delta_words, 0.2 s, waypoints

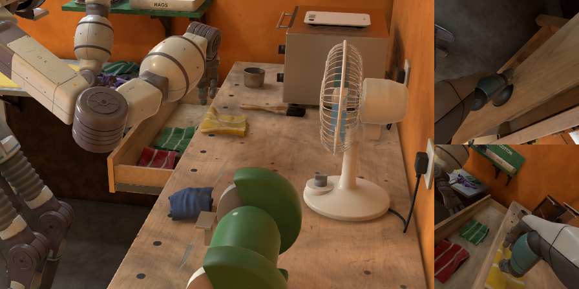R -31 658 1795, 1 100 7, 21 -7 98, 32, tips 21 32 153, 30 84 155, 6 84 154. L -257 839 2070, 87 -13 -47, -6 -98 17, 0, tips 83 -118 98, 33 -101 130, 7 -105 138. Base. Camera 1614, 0 42 91, 100 -1 0

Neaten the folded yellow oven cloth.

R right 39 down 20 near 44 tipnear 3 tipleft 1t500500500 L up 3 near 1 tipaway 0 open 1t500499499i500508498m500501499 B500500500
